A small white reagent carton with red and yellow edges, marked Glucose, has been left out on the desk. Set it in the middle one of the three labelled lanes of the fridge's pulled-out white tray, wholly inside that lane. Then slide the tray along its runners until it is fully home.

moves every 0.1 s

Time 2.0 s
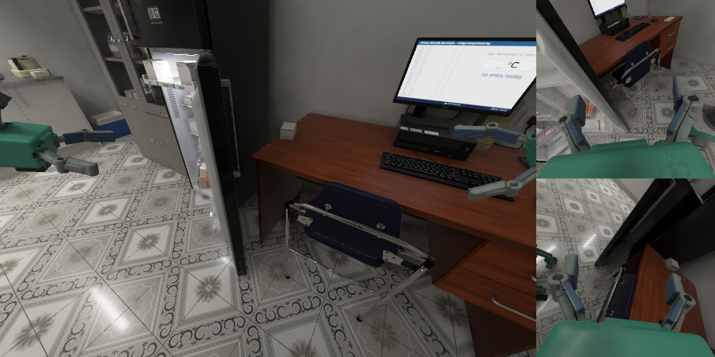C537 R585542323421541545529461587116e661526221 L419544335588531537538503408116e337546240 E506537

R500499499 L500498499
B503501501
B509505504
B519510509
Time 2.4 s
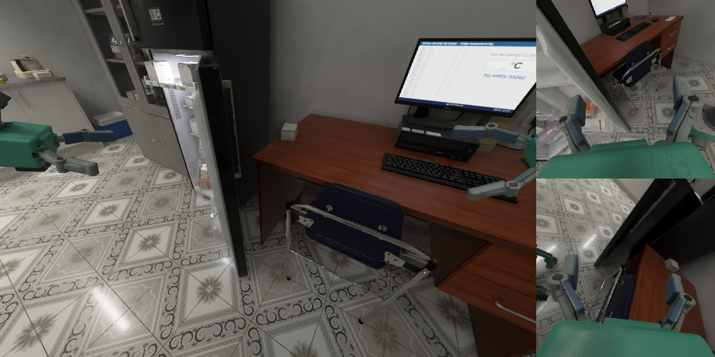C537 R585542324421541545529461587116e660526220 L419543335587531537538503408116e336546241 E506537

B528515513
L496502502 B537520517
B544524520
B550527523
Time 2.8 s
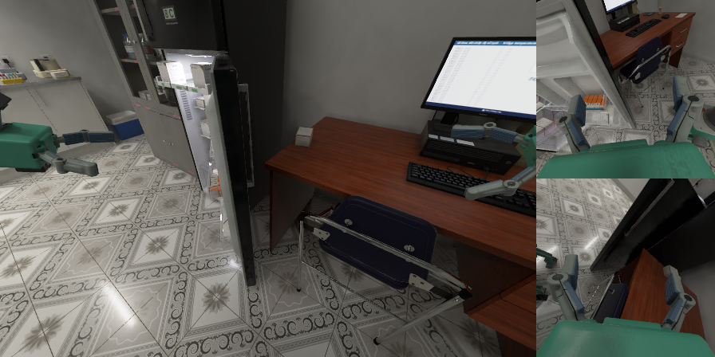C537 R585542324421541545529461587116e661525218 L418544336587531537538503408116e337546239 E506537

R498498499 B555529526
B558531528
B560532528
B561532528
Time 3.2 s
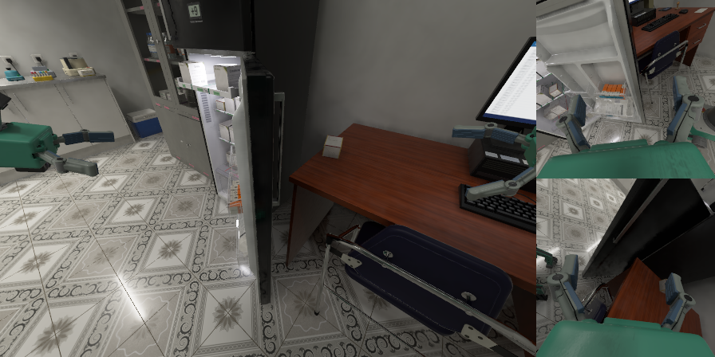C537 R585542323421541545529461587116e662525216 L419544335588531537538502408116e337546238 E506537

B559531528
B556530527
B552528525
B547525522
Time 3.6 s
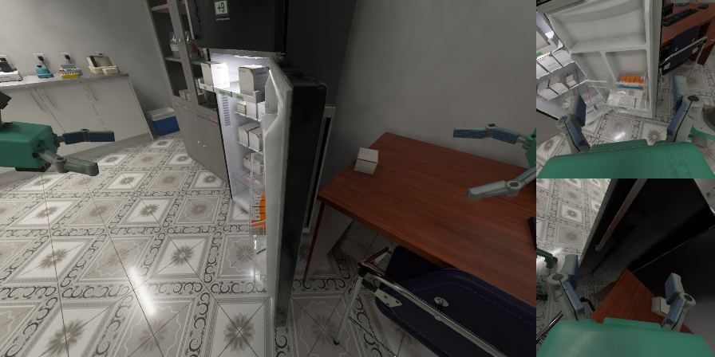C537 R585542323421542545529461587116e662526216 L419544335588531537538502408116e338546239 E506537

B540521519
B532517515
B523512511
B514507506
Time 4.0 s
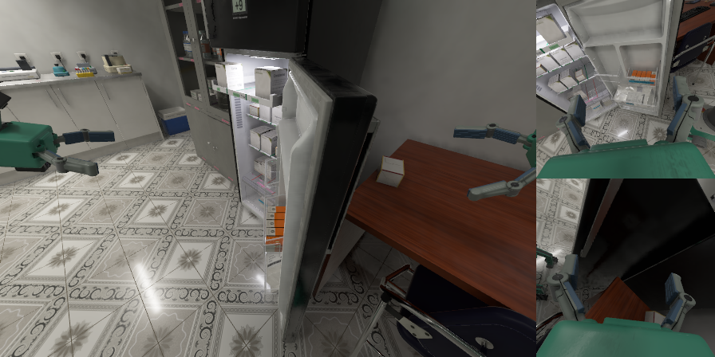C537 R586542323421542545529461587116e662526219 L419544335588531537538502407116e338546239 E506537

hold
hold
hold
hold
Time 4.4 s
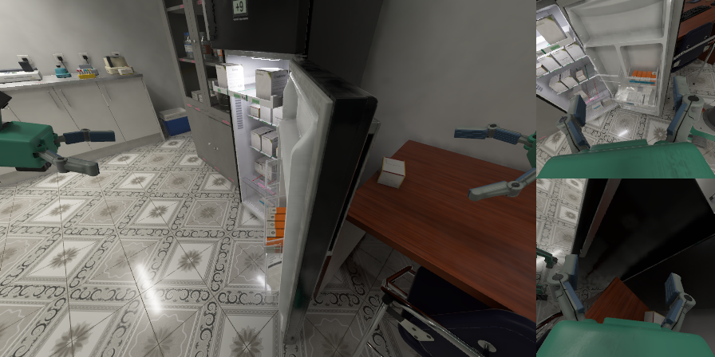C537 R586542323421541545529461587116e661526221 L419543335588531537538503408116e337545241 E506537

hold
hold
hold
hold
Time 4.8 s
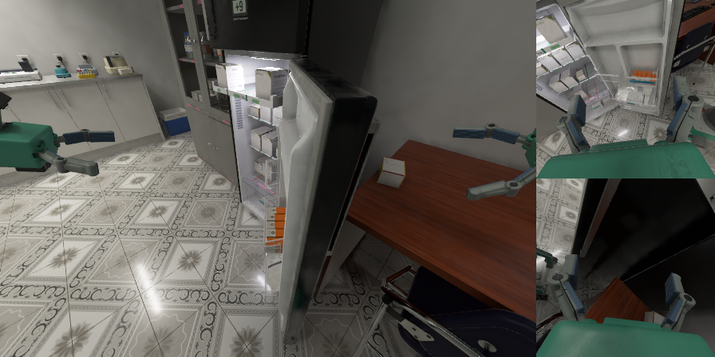C537 R585542323421542545529461587116e661526221 L419544335588531537538502408116e337546240 E506537

hold
R502501502500502500500
R503504506499505501500
R505509513498509502500e500503505
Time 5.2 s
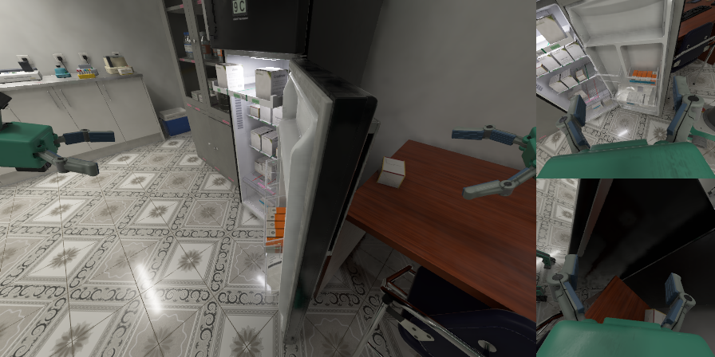C537 R586543326423541548534462586116e661525221 L419544335588531537538502408116e337546240 E506537

R508513519497513503500
R511517523496516503500
R511517525496517503500
R511518526496518503500
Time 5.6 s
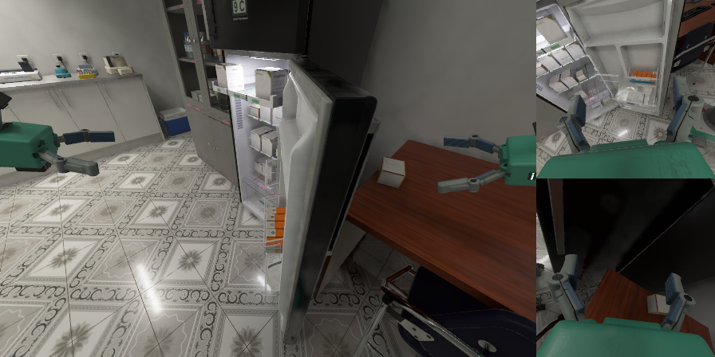C537 R590551336434541562554469578116e660524224 L419544335588531537538502408116e337546240 E506537

R511519526496519503500
R511518526496519503500
R511517525496518503500
R512518525496519503500
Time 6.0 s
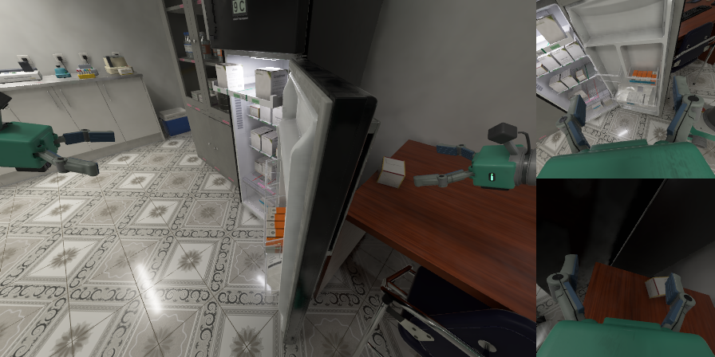C537 R595559347450543575574476563116e656510232 L419544335588531537538502408116e337546240 E506537

R512519525496519503500
R512518526496519503500
R512518526496519503500
R512517525496519503500
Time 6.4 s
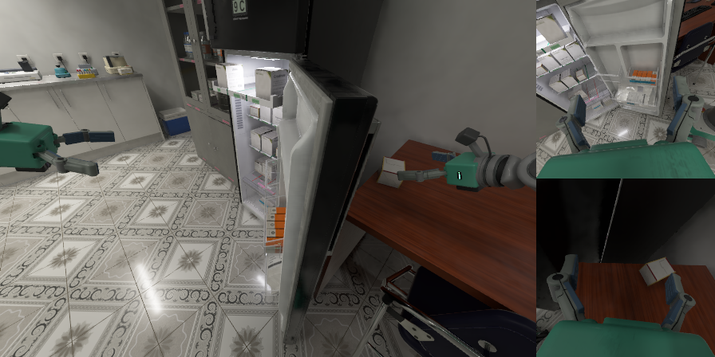C537 R600568359470546584590484541116e644494247 L419544335588531537538502408116e337546240 E506537

R512517524496519503500
R512517524496518503500
R512516523496518503500
R512515522496519503500
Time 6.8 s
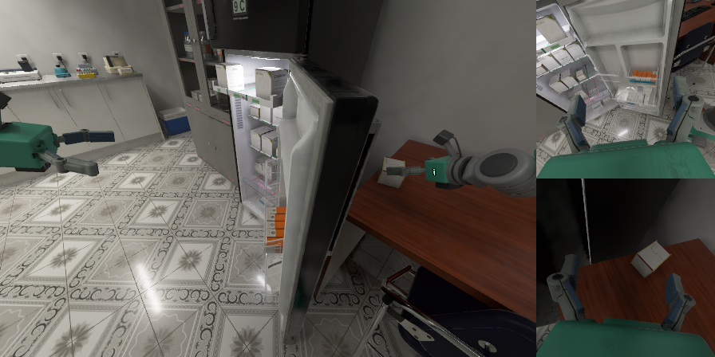C537 R605575369490550586598490517116e630488264 L419544335588531537538502408116e337546240 E506537

R512514521496519503500
R512514521496519503500
R512513521496518504500
R512513520496518504500e465506529
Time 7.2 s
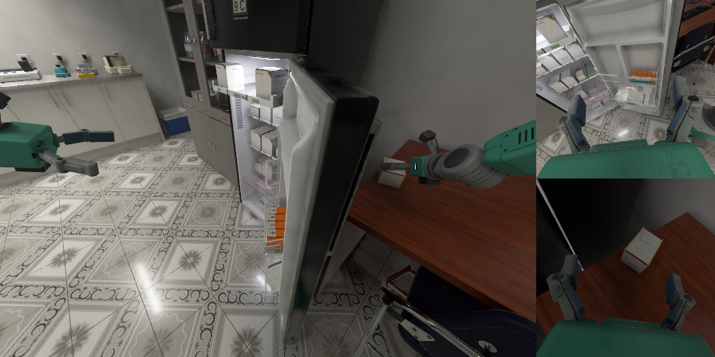C537 R610581379510555583599496490116e614487278 L419544335588531537538502408116e337546240 E506537

R513514519495519503500e463509529
R512514519495519503500e455510530
R511513519496518503500
R511511518496517503500
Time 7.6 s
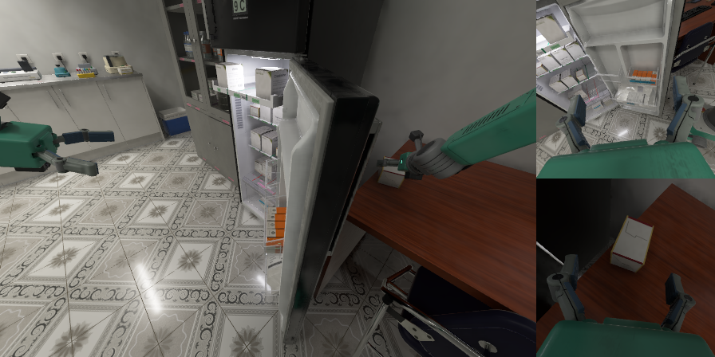C537 R615588387529561574593499464116e597491289 L419544335588531537538502408116e337546240 E506537

R510510516497515502500e452518524
R506506511498511502500e462517518
R504504506498506501500
R503500502499503500500
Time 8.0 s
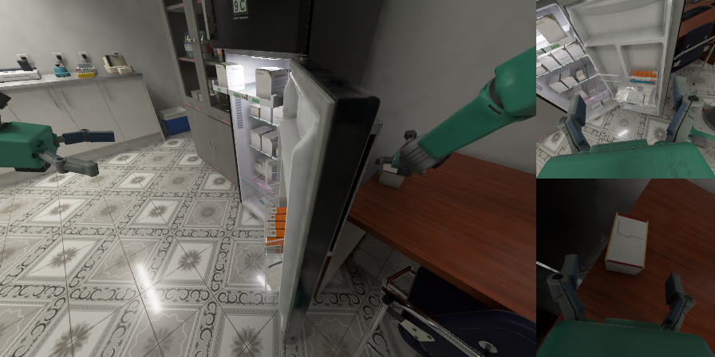C537 R617591392537564567588500452116e581497297 L419544335588531537538502408116e337546240 E506537

R502499500500501500500
hold
hold
R501499498
hold
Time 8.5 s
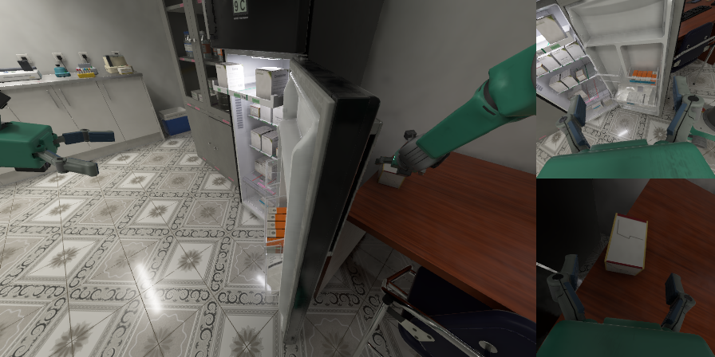C537 R617591393537564567587500452116e580497297 L419544335588531537538502408116e337546240 E506537

R501498497
R501498496
hold
hold
hold
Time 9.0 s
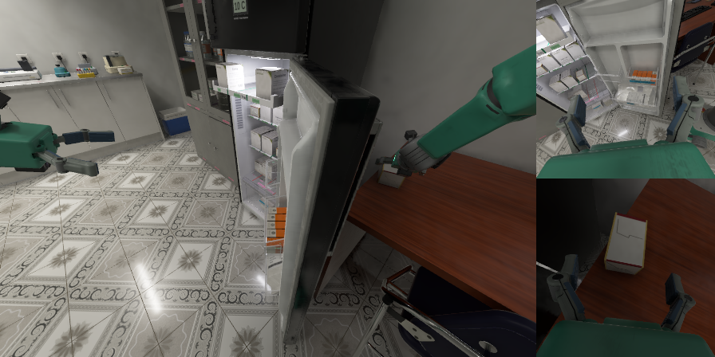C537 R617591392537564567587500452116e580497297 L419544335588531537538502408116e337546240 E506537

R503502501
R505507503500500500496
R508516508
R509523512501500500490
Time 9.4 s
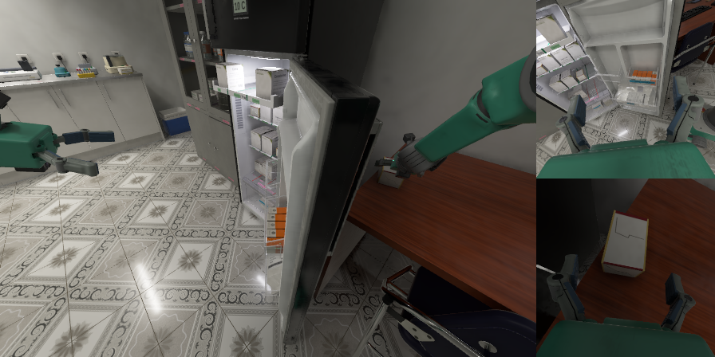C537 R619596395537564567587500451116e581501299 L419544335588531537538502408116e337546240 E506537

R509527513
R509527512501500500489
R508524510
R506521508500500500497
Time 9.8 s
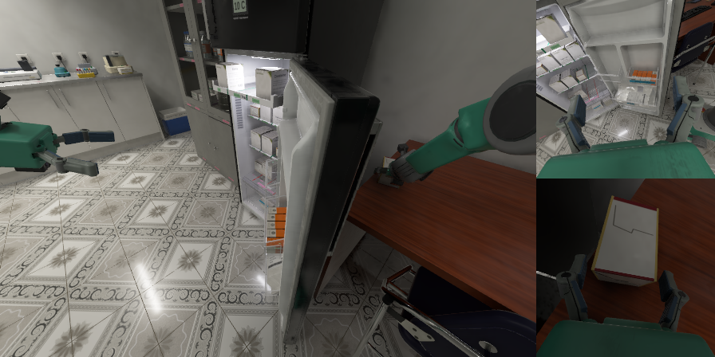C537 R623607400537564567587500451099e584514303 L419544335588531537538502408116e337546240 E506537

R504515506
R503509503
R502503501
hold
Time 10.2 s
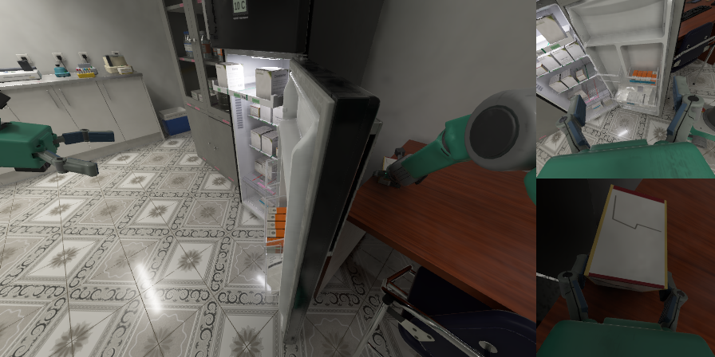C537 R623611402537564567587500451099e583520305 L419544335588531537538502408116e337546240 E506537

hold
R501498497500500500478
hold
R501499498
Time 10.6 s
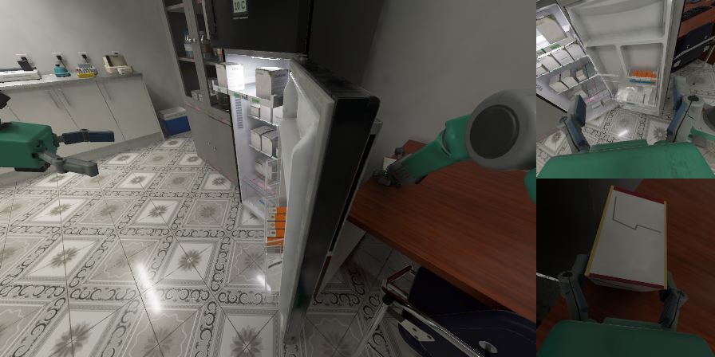C537 R623611402537564567587500451095e583520305 L419544335588531537538502408116e337546240 E506537

hold
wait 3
R501499498500500500491
hold
hold
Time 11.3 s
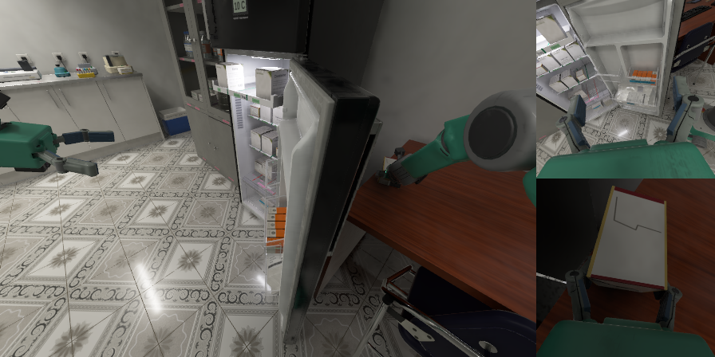C537 R623611402537564567587500451080e583520305 L419544335588531537538502408116e337546240 E506537

R501492496
R502484495
R502470494
R502460491501499500500
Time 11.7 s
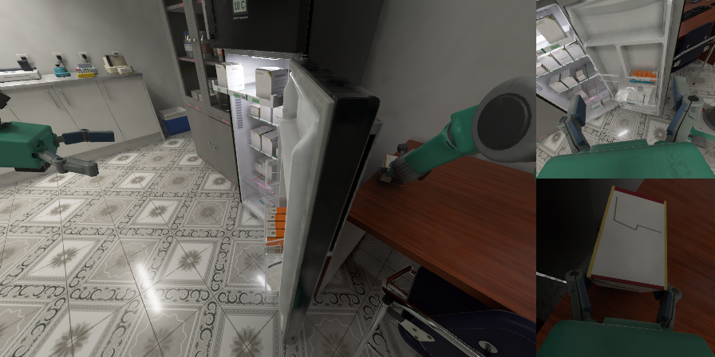C537 R624605401537564567587500451080e582515304 L419544335588531537538502408116e337546239 E506537

R503450488501498500500
R505447485500496501500
R505445485500496501500
R504445485500496500500
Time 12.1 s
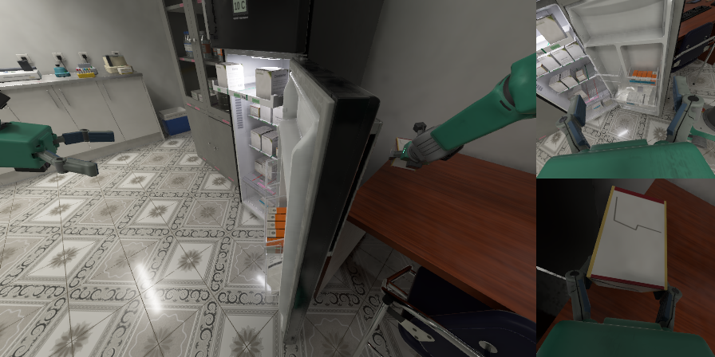C537 R625584397534564569590501456080e585496296 L419544335588531537538502407116e337546240 E506537

R504445485500496500500
R504445485500496500500
R505444486500496500500
R504445486500496500500e485475480
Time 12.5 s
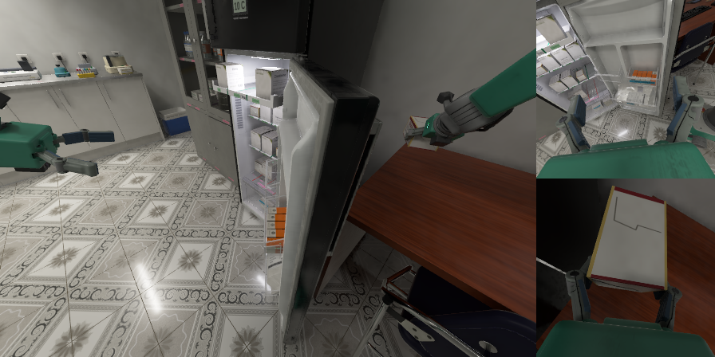C537 R626560391529564571592500461080e581481286 L419544335588531537538502408116e337546240 E506537

R504445486500496500500
R504444486500496500500
R503444488500495500500
R501444489500495500500
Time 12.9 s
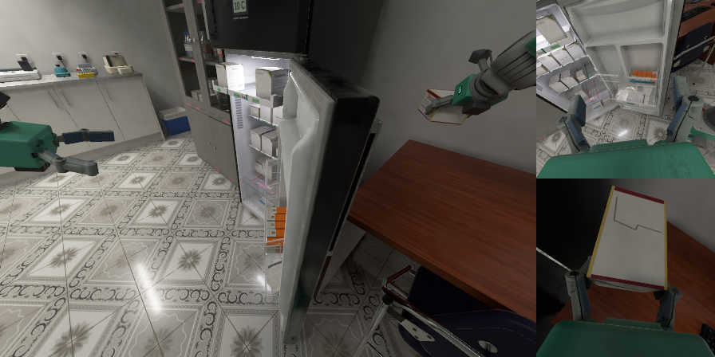C537 R627537386525564573595500468080e576471276 L419544335588531537538502408116e337546240 E506537

R500445490500496500500
R499444491500496500500
R498444492500496500500
R497443493501496500500
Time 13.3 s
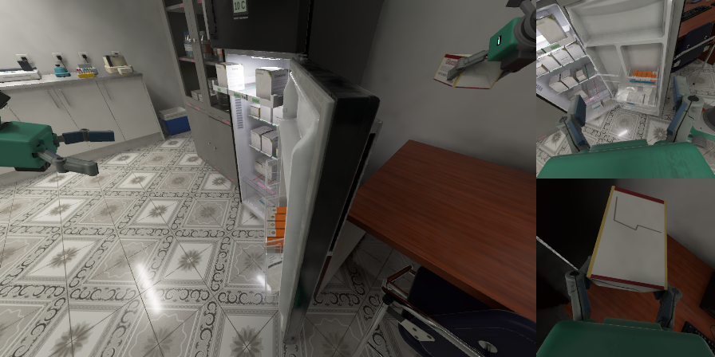C537 R626514382520564574596500474080e572466270 L419544335588531537538502408116e337546240 E506537

R496444494501496500500
R496444495500495500500
R496447495500496500500
R497454496501497500500
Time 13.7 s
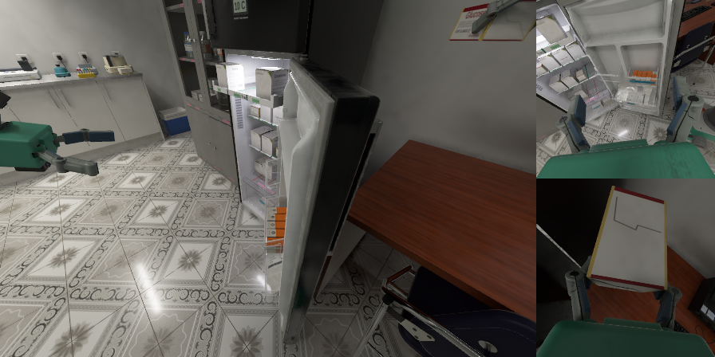C537 R624490380516565575598500480080e572464267 L419544335588531537538502408116e337546240 E506537

R498466497501497500500
R499479497
R500490498
hold
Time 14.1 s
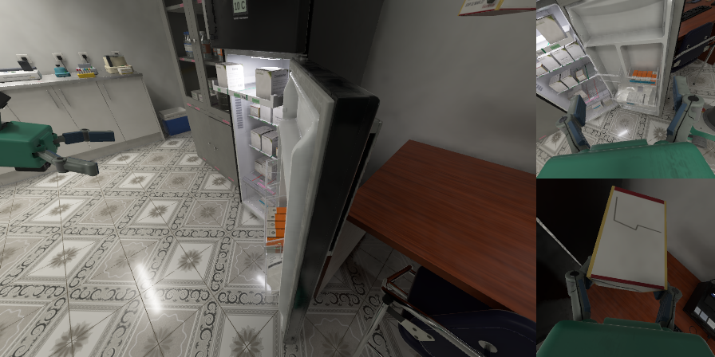C537 R623481379514564575598500482080e574463267 L419544335588531537538502408116e337546240 E506537

hold
hold
hold
hold
B499506503
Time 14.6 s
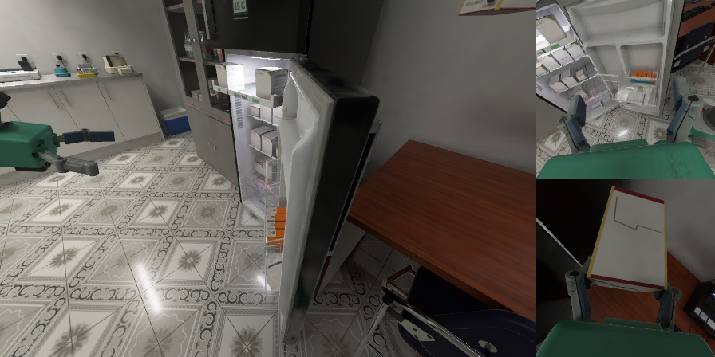C537 R623481379514564575598500482080e574463267 L419544335588531537538502408116e337546240 E506537

B498517507
B497529511
R492495499 B495540516
B493550520
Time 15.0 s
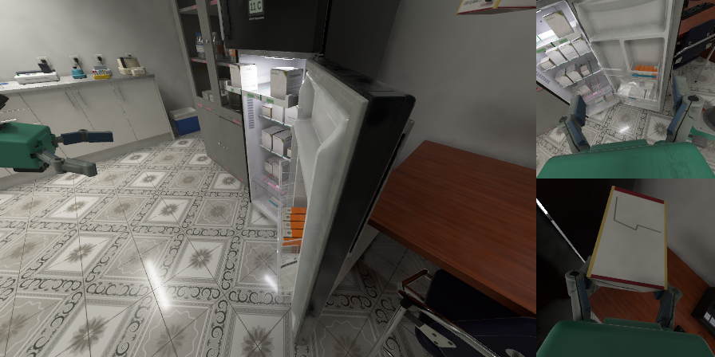C537 R622481380513564575598501482080e573463266 L418543335587532537538503408116e337546241 E506537

B493557523
B492562526
B491564527
B491564527
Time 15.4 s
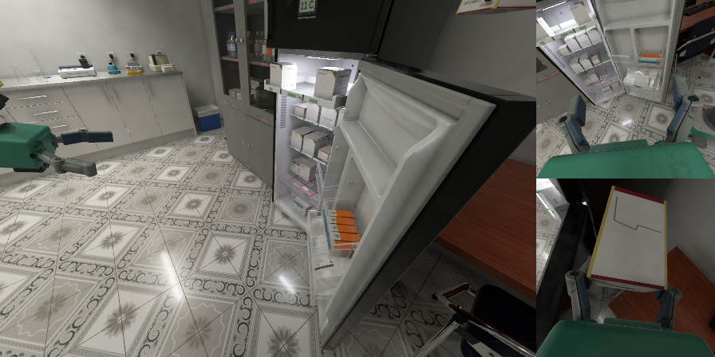C537 R622480380514564575598500482080e577463266 L418544335588531537538502408116e340546241 E506537

B491563527
B491560526
B492555524
B494548520
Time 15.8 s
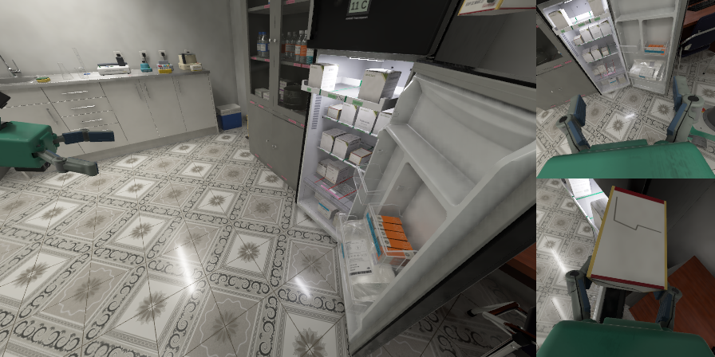C537 R623480379514564575598499482080e578463266 L420544335588531537538502408116e341546241 E506537

B495539516
B497528512
B498516507
B500506503
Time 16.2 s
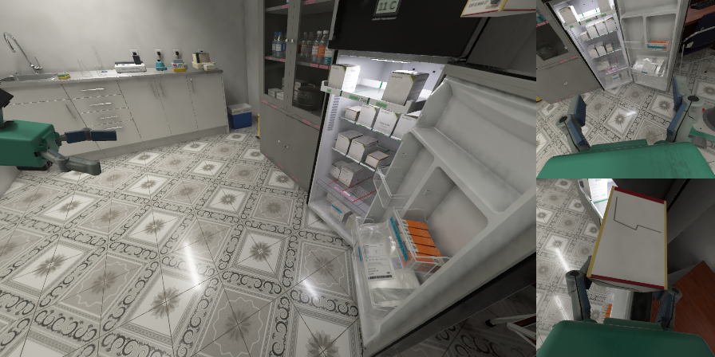C537 R625480379514564575598499482080e579463267 L421544335588531537538502407116e340545241 E506537

B505503503
B512505505
B519510508
B525514511
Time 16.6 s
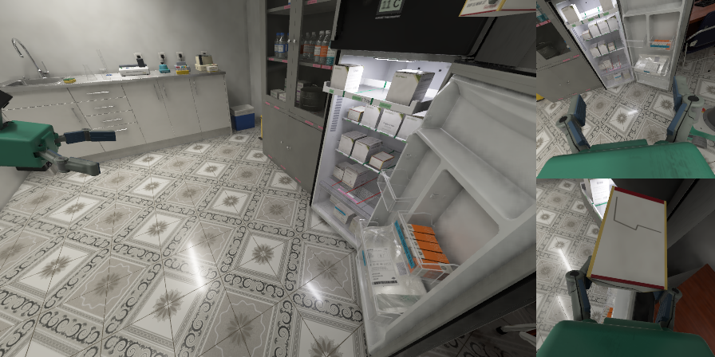C537 R624481380513564576598501482080e574464266 L419543335587532537538503408116e336545240 E506537

B532518515
B538521517
B543523519
B548525522
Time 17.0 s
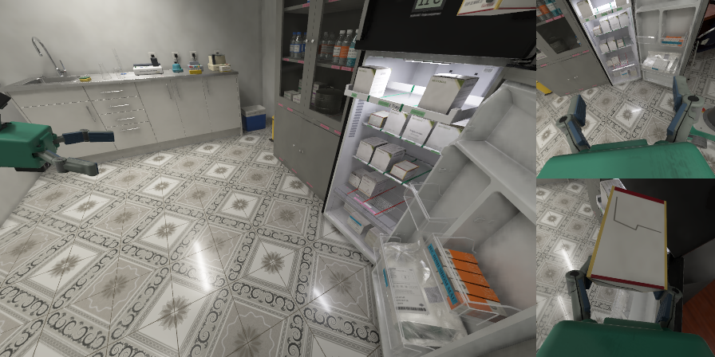C537 R623481380514564575598500482080e575463264 L419544335588531537538502408116e338546239 E506537

B553527525
B556529526
B559531527
B562533528
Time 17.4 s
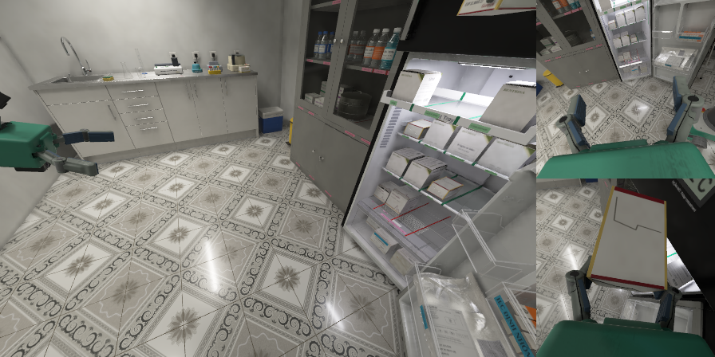C537 R623481380514564575598500482080e575463263 L419543335588531537538503408116e338546238 E506537

B564535529
B564535530
B564535530
B563534530
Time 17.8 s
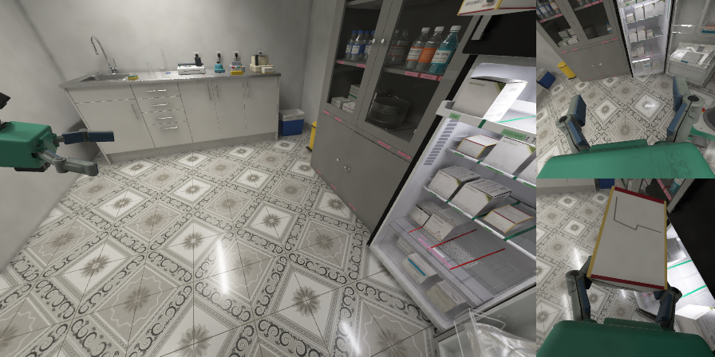C537 R623481380514564575598500482080e575463262 L419544335588531537538502408116e338546238 E506537

B562534529
B560532528
B557531526
B554529525
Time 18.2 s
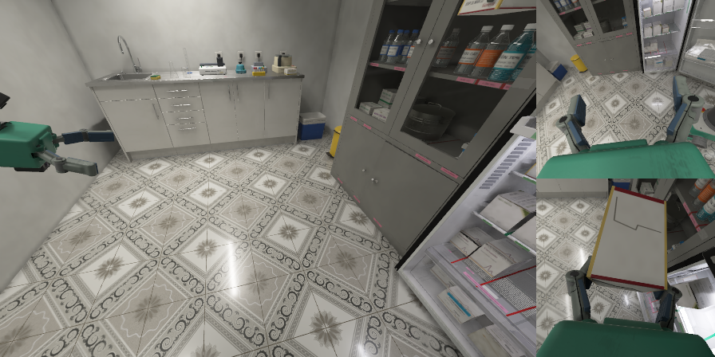C537 R623481379514564575598500482080e575463263 L419544335588531537538502408116e338546238 E506537

B550526523
B545523521
B539521518
B533518515
